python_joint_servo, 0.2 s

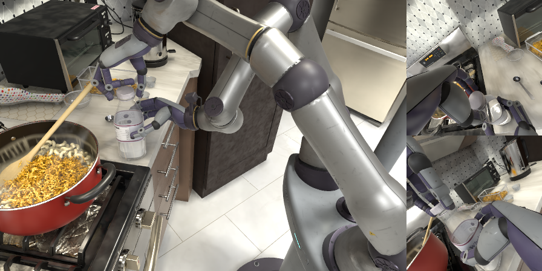R joints -31 35 114 61 -63 31, 593 -101 94, 87 35 -35, 37 -93 1, 62, tips 17 9 137, 26 88 138, 5 87 137, -15 84 134. L joints -45 55 43 -43 75 55, 600 -93 198, -1 0 -100, -99 -12 1, 51, tips 16 -18 137, 26 -85 138, 5 -85 138, -11 -31 88. Camera 432 522 579, -3 -77 -64, -100 0 6
right.servo_j([-0.541, 0.607, 1.997, 1.063, -1.106, 0.534])
right.gripper.move(0.062)
right.move_thumb(0.017, 0.009, 0.137)
right.move_index(0.026, 0.088, 0.138)
right.move_middle(0.005, 0.087, 0.137)
right.move_ring(-0.015, 0.084, 0.134)
left.servo_j([-0.793, 0.952, 0.757, -0.759, 1.300, 0.956])
left.gripper.move(0.051)
left.move_thumb(0.016, -0.018, 0.137)
left.move_index(0.026, -0.085, 0.138)
left.move_middle(0.005, -0.085, 0.138)
left.move_ring(-0.011, -0.031, 0.088)

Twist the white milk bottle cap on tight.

right.gripper.move(0.047)
right.move_thumb(0.018, 0.022, 0.136)
right.move_index(0.027, 0.081, 0.137)
right.move_middle(0.004, 0.082, 0.136)
right.move_ring(-0.016, 0.083, 0.134)
left.move_index(0.025, -0.086, 0.138)
